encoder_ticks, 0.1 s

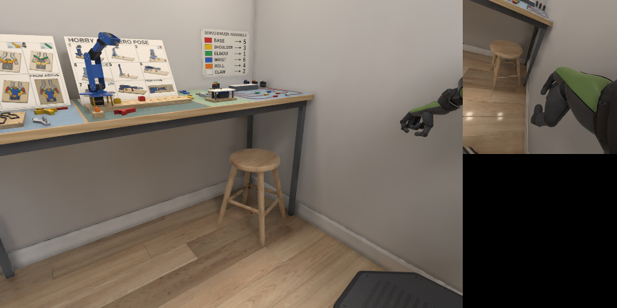R joints -33 27 83 -13 56, 252 -360 721, 12 17 -98, 87 -49 2, 15, tips 17 26 106, 17 68 108, 7 43 74, -10 40 66. Torso joints 833. Base. Camera 67 723 990, 68 -64 -37, -68 -73 0
1673,2357,2990,1897,2685,15,17,26,106,17,68,108,7,43,74,-10,40,66,833,0,0,2048

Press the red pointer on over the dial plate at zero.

1775,2333,2885,2001,2601,15,17,25,106,17,68,108,7,43,75,-10,40,66,833,0,0,2048
